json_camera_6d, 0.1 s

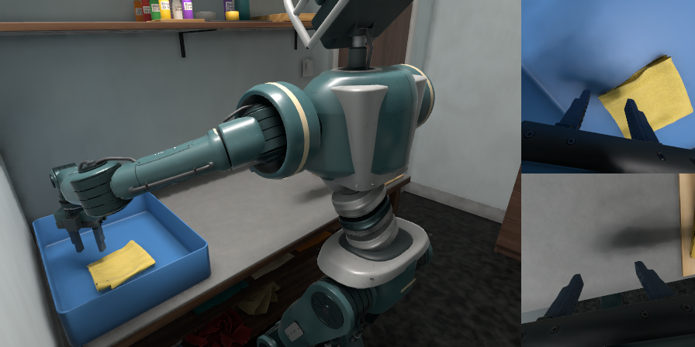R 172 -43 1115, 0 89 45, 78 -28 55, 79. L -467 202 863, 7 92 37, 100 -5 -8, 53. Base. Camera 570, -4 -92 -40
{"right": {"position": [0.172, -0.043, 1.115], "rotation": [-0.622, -0.356, 0.697, 0.783, -0.281, 0.555], "gripper": 0.079}, "left": {"position": [-0.467, 0.202, 0.863], "rotation": [0.052, -0.378, 0.924, 0.996, -0.049, -0.076], "gripper": 0.053}, "base": [0.000, 0.000, 0.000]}

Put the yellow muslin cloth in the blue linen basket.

{"right": {"position": [0.172, -0.043, 1.115], "rotation": [-0.622, -0.356, 0.697, 0.783, -0.281, 0.555], "gripper": 0.079}, "left": {"position": [-0.471, 0.198, 0.866], "rotation": [-0.096, -0.376, 0.922, 0.994, -0.092, 0.066], "gripper": 0.059}, "base": [0.000, 0.000, 0.000]}
